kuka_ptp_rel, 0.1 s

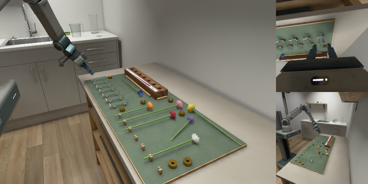R joints -46 47 6 105 -88 28 -55, 508 405 901, 57 6 -82, -9 100 1, 36. Torso joints 587. Base. Camera 439 -679 1273, 28 85 -44, 95 -33 -2

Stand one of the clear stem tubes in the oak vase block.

PTP_REL {A1 -0.07, A2 0.16, A3 -0.05, A4 -0.08, A5 -0.12, A6 -0.01, A7 0.17}
